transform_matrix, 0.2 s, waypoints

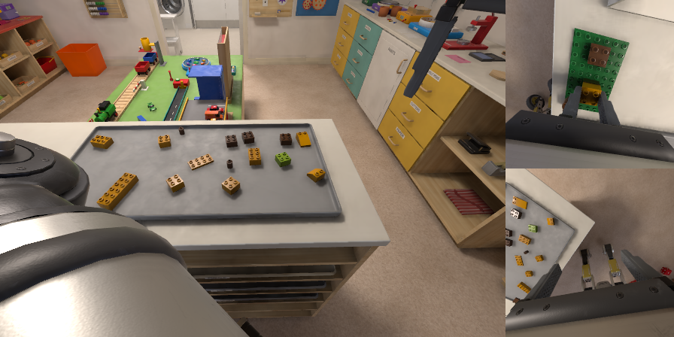R 403 8 317, 0 0 -100, 0 -100 0, 110. L -69 675 46, 0 -1 -100, 77 64 -1, 30. Base. Head 40 46. Camera 102 51 430, 53 45 -72, 64 -76 0
right matrix: 1.000 0.000 0.000 0.403 0.000 -1.000 0.001 0.008 0.000 -0.001 -1.000 0.317; gripper: 0.110
left matrix: -0.641 0.768 -0.002 -0.069 0.768 0.641 -0.006 0.675 -0.004 -0.006 -1.000 0.046; gripper: 0.030
base: 0.000 0.000 0.000
head: 0.701 0.800

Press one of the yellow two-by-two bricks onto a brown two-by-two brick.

right matrix: 1.000 0.000 0.000 0.403 0.000 -1.000 0.000 0.008 0.000 0.000 -1.000 0.317
left matrix: -0.641 0.767 0.000 -0.068 0.767 0.641 0.002 0.677 0.002 0.001 -1.000 0.042; gripper: 0.000
head: 0.698 0.800
